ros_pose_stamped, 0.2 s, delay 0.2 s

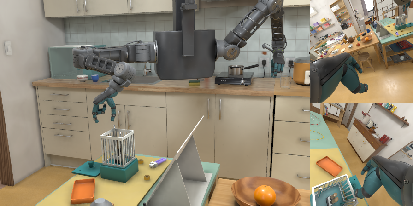R 478 -442 260, -1 1 -100, 10 -100 -1, 32, tips 15 14 124, 15 79 125, 6 44 74, -10 40 66. L -17 546 332, -3 -17 -98, -99 17 0, 23, tips 15 -20 124, 15 -73 125, 7 -43 74, -10 -40 66. Base. Camera 1830 -353 644, -97 9 -23, 10 99 -3
right_pose: {position: {x: 0.4785, y: -0.4423, z: 0.2601}, orientation: {x: -0.999, y: -0.049, z: 0.002, w: 0.007}}
right_gripper: {position: 0.0324}
right_thumb: {thumb_x: 0.0151, thumb_y: 0.0142, thumb_z: 0.1243}
right_index: {index_x: 0.0151, index_y: 0.0795, index_z: 0.1253}
right_middle: {middle_x: 0.0061, middle_y: 0.0437, middle_z: 0.0742}
right_ring: {ring_x: -0.0098, ring_y: 0.0401, ring_z: 0.0663}
left_pose: {position: {x: -0.0169, y: 0.5458, z: 0.3316}, orientation: {x: 0.643, y: -0.761, z: 0.058, w: 0.065}}
left_gripper: {position: 0.0232}
left_thumb: {thumb_x: 0.0150, thumb_y: -0.0199, thumb_z: 0.1244}
left_index: {index_x: 0.0152, index_y: -0.0730, index_z: 0.1254}
left_middle: {middle_x: 0.0066, middle_y: -0.0434, middle_z: 0.0736}
left_ring: {ring_x: -0.0098, ring_y: -0.0404, ring_z: 0.0660}
base: {forward: 0.0000, left: 0.0000, turn_left: 0.000}

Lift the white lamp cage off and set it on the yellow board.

right_pose: {position: {x: 0.5088, y: -0.3897, z: 0.2456}, orientation: {x: -0.967, y: 0.254, z: 0.005, w: 0.002}}
right_gripper: {position: 0.0320}
right_thumb: {thumb_x: 0.0152, thumb_y: 0.0139, thumb_z: 0.1243}
right_middle: {middle_x: 0.0064, middle_y: 0.0435, middle_z: 0.0738}
right_ring: {ring_x: -0.0098, ring_y: 0.0401, ring_z: 0.0658}
left_pose: {position: {x: -0.0173, y: 0.5457, z: 0.3319}, orientation: {x: 0.643, y: -0.761, z: 0.058, w: 0.065}}
left_gripper: {position: 0.0234}
left_thumb: {thumb_x: 0.0146, thumb_y: -0.0198, thumb_z: 0.1244}
left_index: {index_x: 0.0151, index_y: -0.0731, index_z: 0.1248}
left_middle: {middle_x: 0.0066, middle_y: -0.0432, middle_z: 0.0732}
left_ring: {ring_x: -0.0104, ring_y: -0.0401, ring_z: 0.0657}
base: {forward: 0.0000, left: -0.0001, turn_left: 0.000}
